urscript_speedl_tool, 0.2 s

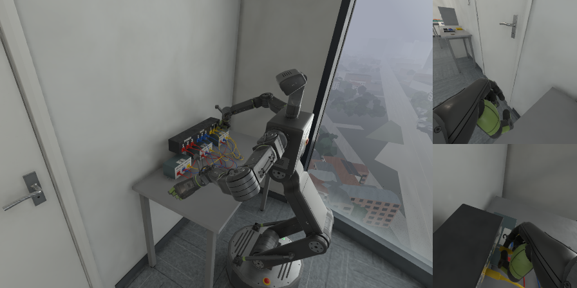R 60 725 1642, -45 89 5, 52 22 83, 0, tips 18 35 106, 19 56 108, 6 45 63, -10 43 56, -22 41 51. L -157 712 858, -41 77 50, 77 0 63, 11, tips 17 -29 107, 18 -66 108, 7 -43 74, -10 -41 66, -21 -39 60. Base. Camera 1609, 2 46 89, 100 -5 0

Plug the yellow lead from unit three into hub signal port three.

speedl(in_tool([-0.003, 0.011, -0.005, 0.00, 0.00, 0.00]), a=5) # right
rq_move(255) # right
set_thumb([0.000, 0.000, 0.000]) # right
set_index([0.000, 0.000, 0.000]) # right
set_middle([0.000, 0.000, 0.000]) # right
set_ring([0.000, 0.000, 0.000]) # right
set_little([0.000, 0.000, 0.000]) # right
speedl(in_tool([0.000, 0.000, 0.000, 0.00, 0.00, 0.00]), a=5) # left
rq_move(226) # left
set_thumb([0.000, 0.000, 0.000]) # left
set_index([0.000, 0.000, 0.000]) # left
set_middle([0.000, 0.000, 0.000]) # left
set_ring([0.000, 0.000, 0.000]) # left
set_little([0.000, 0.000, 0.000]) # left
set_base([0.000, 0.000, 0.00])
